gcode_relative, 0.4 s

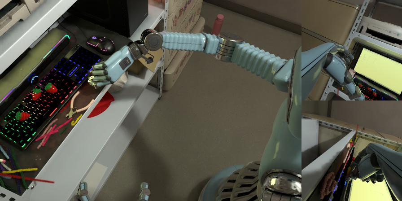R 793 15 45, 90 10 -43, -11 99 0, 0, tips 17 74 126, 17 105 128, 7 69 78, -9 62 67, -21 61 58. L 463 347 254, 64 -69 -33, -76 -55 -34, 108, tips 16 -23 126, 25 -155 127, 7 -155 127, -11 -156 122, -28 -156 103. Camera 338 420 835, 24 -45 -86, -88 -48 0

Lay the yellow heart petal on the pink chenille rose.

T1 G91 G1 X-11.0 Y-46.0 Z1.0 A0.0 B0.0 C0.0 S0.2
T2 G91 G1 X0.0 Y-0.1 Z0.0
